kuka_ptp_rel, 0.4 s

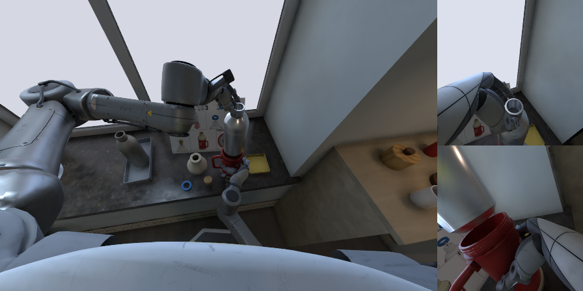R joints -11 0 -41 91 -76 -52 157, 515 -44 99, 81 39 -44, 43 -90 0, 94, tips 9 -6 133, 26 106 136, 7 104 136, -10 103 133. L joints 67 46 -66 141 34 -80 123, 523 -32 431, 4 -58 -81, -100 -6 0, 35, tips 14 -23 134, 25 -74 136, 6 -73 135, -11 -46 60. Torso joints 655. Base. Head 3 54. Camera 127 5 769, 58 3 -81, 5 -100 0

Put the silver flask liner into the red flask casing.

R: GRIP(79.6)
R: SET_ring({ring_x 0.2, ring_y -0.8, ring_z 0.9})
L: PTP_REL {A1 -3.97, A2 -1.18, A3 -2.44, A4 -1.53, A5 -5.36, A6 1.48, A7 -1.01}
L: GRIP(19.9)
